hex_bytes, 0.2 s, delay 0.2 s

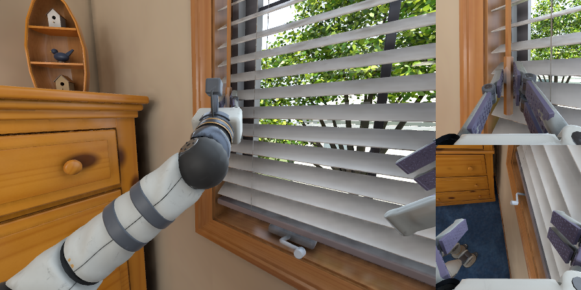R 206 90 199, -38 73 57, 75 -12 65, 120. L 23 -25 455, 19 -40 90, 98 0 -21, 16. Camera 1220, 0 17 99, 100 0 0

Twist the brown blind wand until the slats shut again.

80080080080080080000080180A7FE9AD80289CC8A
